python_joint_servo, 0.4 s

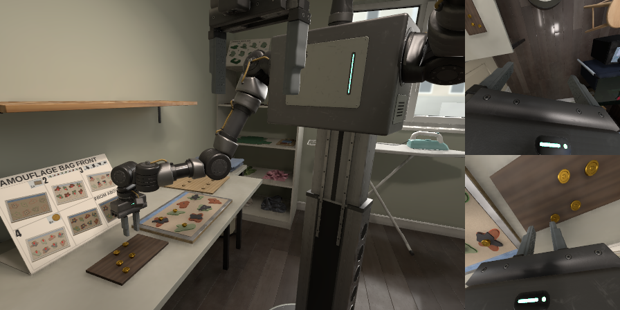R joints 20 9 18 70 36 -93 22, 484 -480 58, -1 0 -100, 98 20 -1, 30. L joints 125 8 -112 84 -78 36 163, 551 99 540, 0 0 -100, 0 100 0, 110. Torso joints 879. Base. Camera 803 311 524, -70 -67 -23, -70 72 2
right.servo_j([0.348, 0.165, 0.322, 1.228, 0.634, -1.629, 0.379])
right.gripper.move(0.030)
left.servo_j([2.184, 0.142, -1.962, 1.460, -1.356, 0.634, 2.836])
left.gripper.move(0.110)
torso.move(0.879)
base.move(0.000, 0.000, 0.000)

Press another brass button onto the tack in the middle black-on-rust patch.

right.servo_j([0.422, 0.147, 0.324, 1.117, 0.616, -1.559, 0.399])
left.servo_j([2.184, 0.142, -1.962, 1.459, -1.357, 0.635, 2.836])
